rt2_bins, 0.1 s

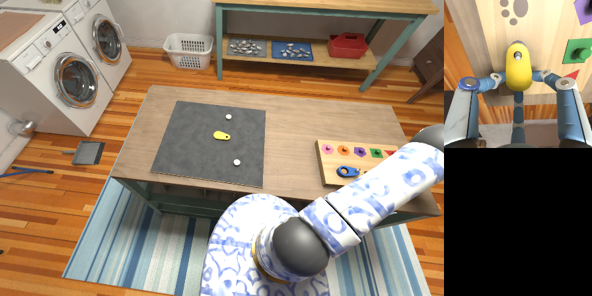R 395 -522 80, 2 -4 -100, 85 -53 4, 40, tips 0 -29 146, 28 17 146, -18 12 146. Base. Camera 8 159 778, 52 6 -85, 12 -99 0

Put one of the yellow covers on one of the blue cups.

0 128 128 127 128 128 128 211 128 128 128 128 128 128 128 128 128 128 128 128
